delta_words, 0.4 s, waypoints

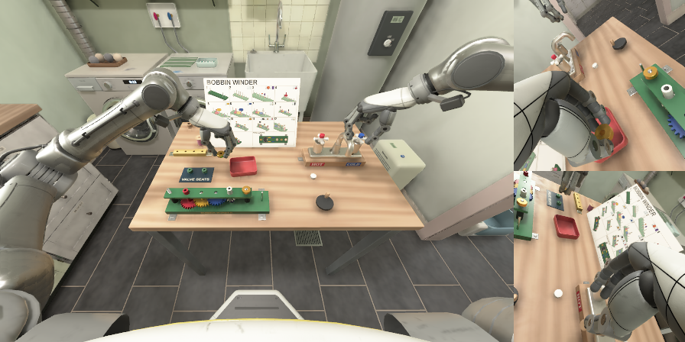R 301 308 408, 0 100 0, -82 0 57, 32, tips 15 27 135, 26 75 136, 6 75 135, -11 44 71. L -120 379 420, 0 100 -1, -100 0 -4, 18, tips 16 -32 134, 26 -67 136, 7 -67 135, -11 -46 61. Base. Head 0 48. Camera 511, 0 75 67, 100 0 0

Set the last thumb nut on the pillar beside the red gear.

R down 1 open 1t500499500i500500500m500500500r500500499 L away 1 close 15t501488497i499508498m500505498r500500500 B433586500 E500500
